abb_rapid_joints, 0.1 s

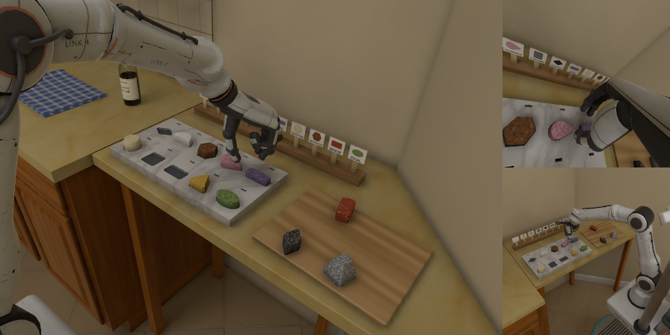R joints -11 17 100 -48 45 53, 706 63 77, 1 2 -100, 88 -48 0, 45, tips 21 33 177, 34 99 178, 9 99 178, -14 57 94, -30 56 84. Torso joints 484. Base. Camera 56 -392 604, 67 46 -58, 59 -81 4
MoveAbsJ [-11.2,17.3,99.8,-48.2,44.6,53.3], vmax, fine, tool0;
g_MoveTo 44.8;
Set_thumb [21.4,33.1,176.5];
Set_index [34.0,99.4,177.7];
Set_middle [9.4,98.9,177.7];
Set_ring [-14.3,57.5,93.9];
Set_little [-30.0,55.6,84.1];
Set_torso [484.0];
Set_base [0.0,0.0,0.0];

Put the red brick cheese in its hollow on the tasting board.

MoveAbsJ [-8.2,18.7,98.0,-52.3,49.9,58.4], vmax, fine, tool0;
g_MoveTo 38.5;
Set_thumb [21.3,35.8,176.1];
Set_index [33.0,98.2,177.7];
Set_middle [8.4,97.5,177.2];
Set_ring [-14.3,57.5,91.9];
Set_little [-30.2,55.8,83.3];
Set_base [-0.1,0.1,0.0];
